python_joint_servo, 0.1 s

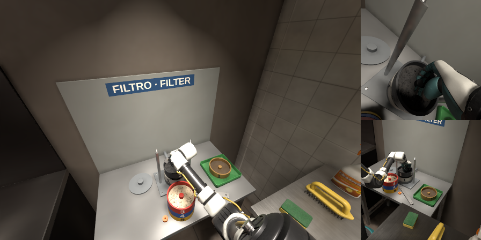R joints 14 23 90 17 -67 11, 518 -393 125, 0 0 -100, 98 -18 0, 16, tips 15 30 124, 23 62 125, 6 61 125, -10 43 56, -22 42 51. Torso joints 444. Base. Camera 62 -62 790, 66 -54 -52, -63 -78 0
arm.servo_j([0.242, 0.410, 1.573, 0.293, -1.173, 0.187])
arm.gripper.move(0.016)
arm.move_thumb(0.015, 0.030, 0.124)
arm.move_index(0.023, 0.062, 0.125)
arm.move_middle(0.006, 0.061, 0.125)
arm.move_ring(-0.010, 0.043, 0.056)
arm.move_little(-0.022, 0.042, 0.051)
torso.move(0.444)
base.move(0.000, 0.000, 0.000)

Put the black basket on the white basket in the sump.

arm.servo_j([0.245, 0.395, 1.543, 0.278, -1.153, 0.175])
arm.gripper.move(0.001)
arm.move_thumb(0.016, 0.046, 0.119)
arm.move_index(0.023, 0.053, 0.123)
arm.move_middle(0.006, 0.053, 0.122)
arm.move_ring(-0.011, 0.043, 0.056)
